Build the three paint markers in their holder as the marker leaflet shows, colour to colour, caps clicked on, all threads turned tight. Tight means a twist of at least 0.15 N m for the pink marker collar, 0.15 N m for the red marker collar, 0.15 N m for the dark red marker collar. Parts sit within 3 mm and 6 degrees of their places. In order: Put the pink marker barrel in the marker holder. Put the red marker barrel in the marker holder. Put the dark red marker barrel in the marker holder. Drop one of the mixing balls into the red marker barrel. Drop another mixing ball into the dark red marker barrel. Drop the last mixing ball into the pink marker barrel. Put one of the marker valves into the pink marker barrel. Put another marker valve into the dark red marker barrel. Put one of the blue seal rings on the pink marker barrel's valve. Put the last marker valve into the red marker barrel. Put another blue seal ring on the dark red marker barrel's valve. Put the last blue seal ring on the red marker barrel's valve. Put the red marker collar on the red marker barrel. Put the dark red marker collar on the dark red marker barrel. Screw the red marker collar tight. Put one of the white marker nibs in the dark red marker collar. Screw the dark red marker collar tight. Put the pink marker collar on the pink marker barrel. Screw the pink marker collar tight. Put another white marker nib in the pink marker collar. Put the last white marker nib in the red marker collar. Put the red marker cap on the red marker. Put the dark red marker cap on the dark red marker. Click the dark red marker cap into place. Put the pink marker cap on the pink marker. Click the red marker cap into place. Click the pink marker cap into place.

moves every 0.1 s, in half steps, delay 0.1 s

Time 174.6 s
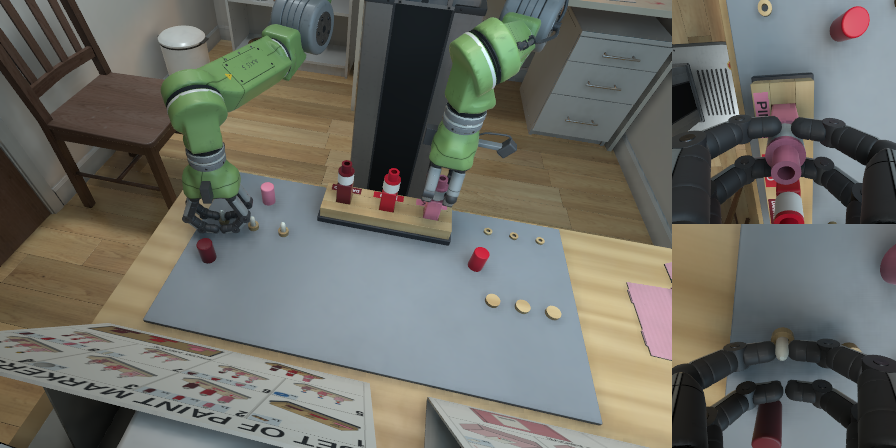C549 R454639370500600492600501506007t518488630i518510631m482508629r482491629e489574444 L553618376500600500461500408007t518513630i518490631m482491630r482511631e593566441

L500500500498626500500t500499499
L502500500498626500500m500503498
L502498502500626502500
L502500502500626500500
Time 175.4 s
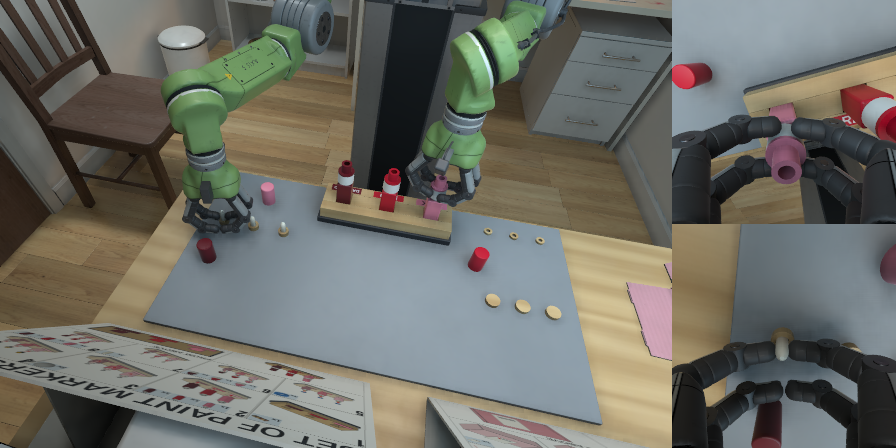C549 R454639370500600492600501506007t518488630i518510631m482508629r482491629e489574444 L553618376500600500418500557007t518513629i518490631m482491630r482511631e594560441

L502498500500450500500i500491500m500490501r500508500
L502500500500390500500
L502500500500374500500i500497500
L500500502500374500500m500499500
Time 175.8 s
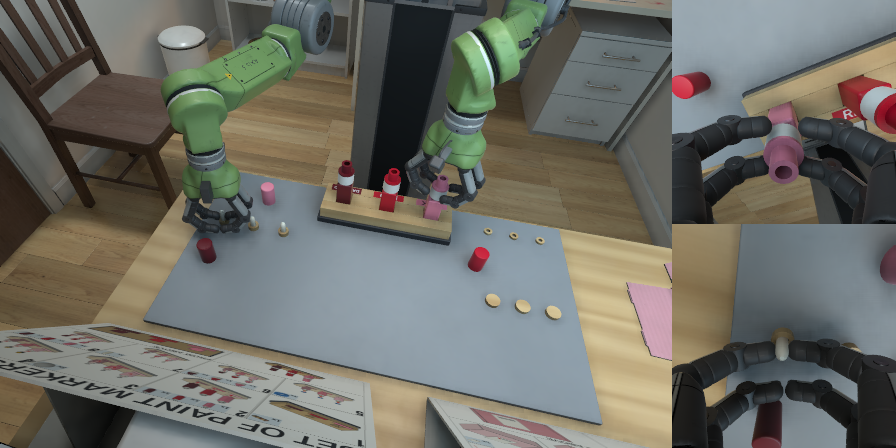C549 R454639370500600492600501506007t518488630i518510631m482508629r482491629e489574444 L553618376500600500412500547021t518518630i518482630m482482631r482518631e594560441

L500498502500374500500
L502498502500374500500
L502498502500374500500
L502500500500374500500
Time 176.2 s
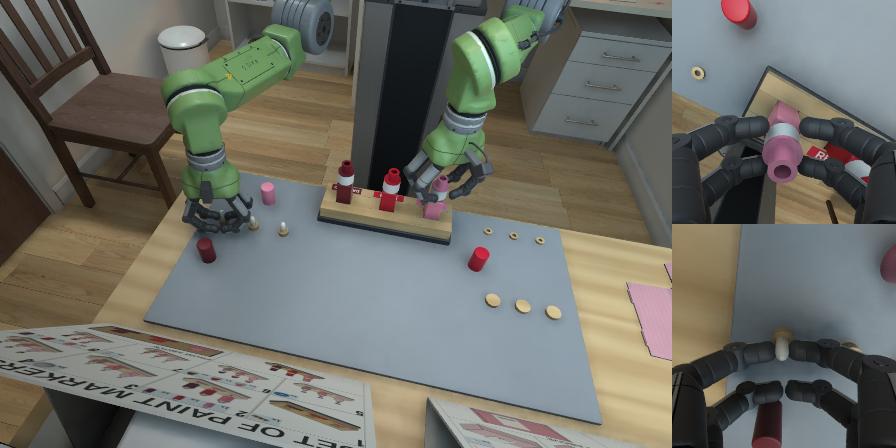C549 R454639370500600492600501506007t518488630i518510631m482508629r482491629e489574444 L553618376500600500408500460022t518519630i518481630m482481631r482519631e594563441

L500500500500376500500
L500500500500374500500
L502498502500374500500
L502498502502374500500
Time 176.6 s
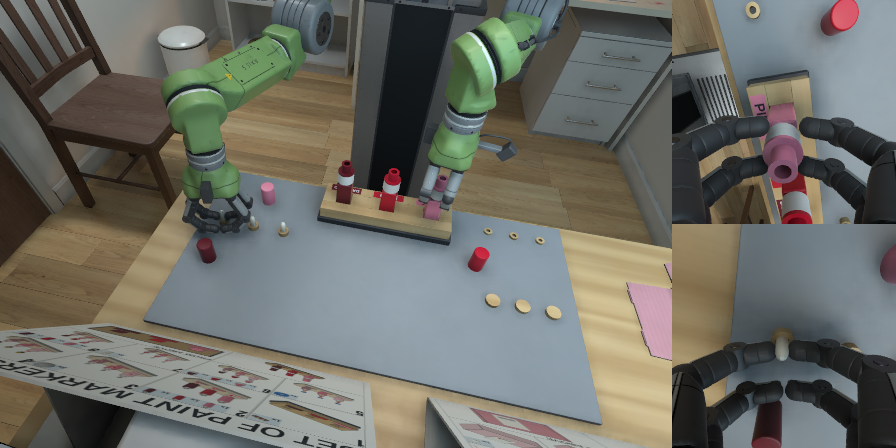C549 R454639370500600492600501506007t518488630i518510631m482508629r482491629e489574444 L553618376500600500473500404022t518519630i518481630m482481631r482519631e594566441

L502498502502376500500
L502500502500374498500
L500500502500374500500
L500500500500374500500
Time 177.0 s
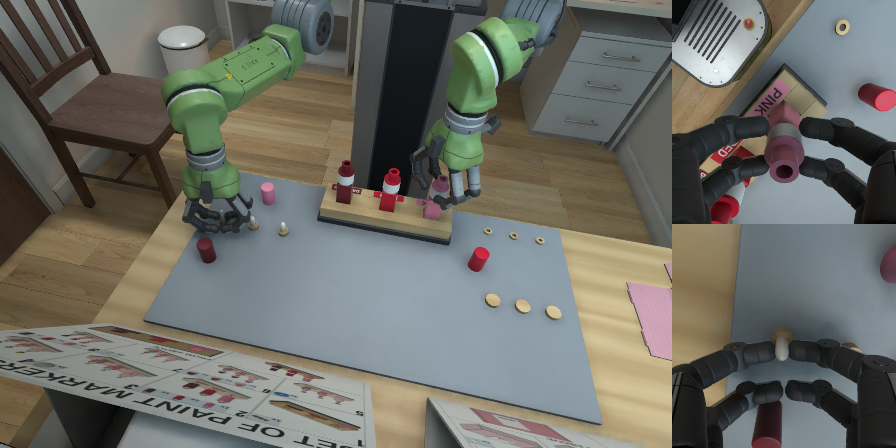C549 R454639370500600492600501506007t518488630i518510631m482508629r482491629e489574444 L553618376500600500558500419022t518519630i518481630m482481631r482519631e593569441

L502500500500374500500
L502500502500374500500
L502498502500374500500
L500498500500374500500
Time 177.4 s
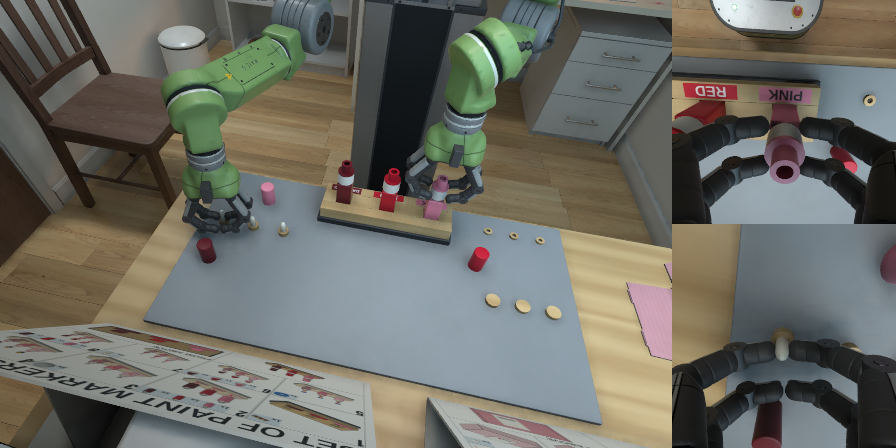C549 R454639370500600492600501506007t518488630i518510631m482508629r482491629e489574444 L553618376500600500600500494022t518519630i518481630m482481631r482519631e593571440

L502500502500374500500
L502500502500374500500
L502498502500376502500t500498500i500501500m500502500r500498500
L502498500500374500500t500495500i500505500m500505500r500495500
